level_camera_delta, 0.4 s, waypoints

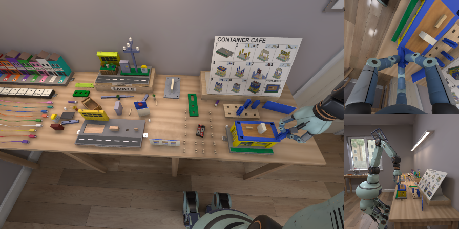R 449 512 245, 2 100 6, 4 -6 100, 14, tips 0 -12 145, 15 8 146, -14 7 146. Base. Camera 1448, 0 84 54, 100 0 0

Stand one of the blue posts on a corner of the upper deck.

R500505499500500500487t500508496i477493487m524494487 B500500500
